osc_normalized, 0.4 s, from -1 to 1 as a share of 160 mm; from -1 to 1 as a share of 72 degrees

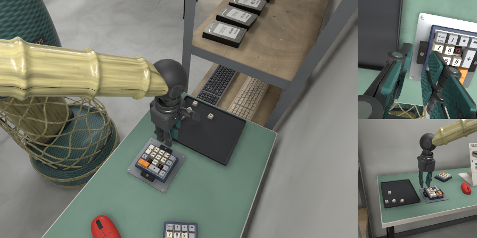R 755 -114 92, 0 0 -100, -23 -97 0, 24. Camera 905 -425 658, -21 55 -81, 92 39 3

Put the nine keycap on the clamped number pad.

[0.047, 0.482, -0.002, -0.001, 0.001, -0.168, 0.57]
